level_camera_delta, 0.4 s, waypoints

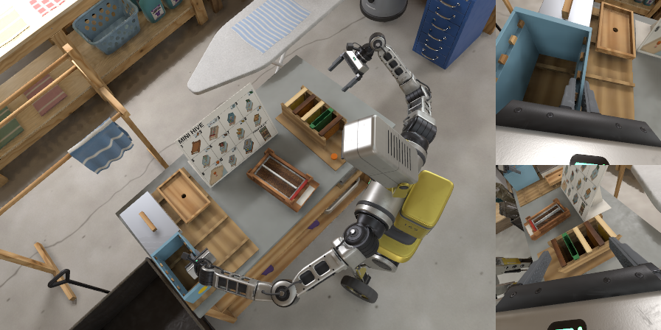R 151 1412 1040, -73 62 -30, -38 0 93, 110. L -473 1561 357, -47 71 53, 75 0 66, 12. Base. Camera 2486, -15 89 42, 99 16 0

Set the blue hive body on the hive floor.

L522463522500499500488
